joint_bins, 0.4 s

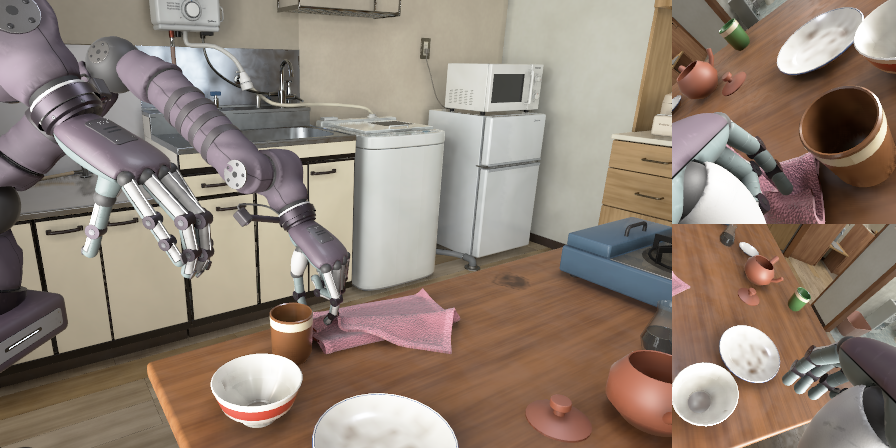R joints -27 10 4 111 -52 45 58, 576 -76 243, 0 0 -100, 100 0 0, 114, tips 15 -24 137, 21 109 141, 4 109 141, -13 110 136, -28 111 118. L joints 12 33 17 97 -26 21 -12, 687 214 41, 0 0 -100, -88 48 0, 24, tips 15 -13 140, 15 -70 140, 7 -35 78, -9 -33 68, -22 -31 61. Torso joints 332. Camera 893 -524 442, -22 93 -30, 97 23 1

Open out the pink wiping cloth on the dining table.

128 128 128 128 128 128 128 255 128 128 128 128 128 128 128 128 128 128 128 128 128 128 128 116 146 125 93 106 140 116 58 128 127 128 128 130 128 128 128 129 128 128 128 128 128 128 128
